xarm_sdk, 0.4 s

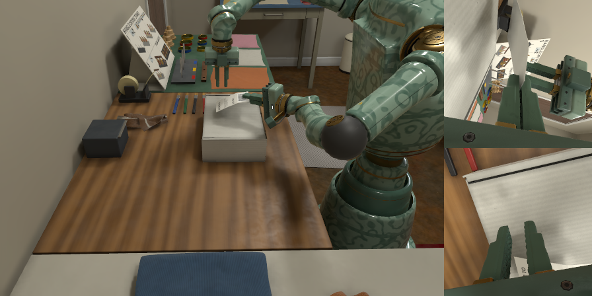R 586 -98 159, 0 0 -100, -100 -2 0, 16. L 504 4 154, 80 -59 -11, 13 -1 99, 0. Base. Camera 581 1005 648, 0 -82 -57, -100 0 0
right.set_servo_cartesian([585.7, -97.6, 158.8, -179.7, 0.0, -88.6])
right.set_gripper_position(126)
left.set_servo_cartesian([503.7, 4.0, 153.8, 96.3, 3.9, 53.8])
left.set_gripper_position(2)
base.move(0.0, 0.0, 0.0)

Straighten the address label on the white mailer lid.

right.set_servo_cartesian([586.5, -96.4, 159.0, -179.5, -0.1, -88.3])
right.set_gripper_position(80)
left.set_servo_cartesian([489.8, 0.0, 150.1, 96.2, 3.9, 53.7])
left.set_gripper_position(0)
base.move(0.1, 0.0, 0.0)
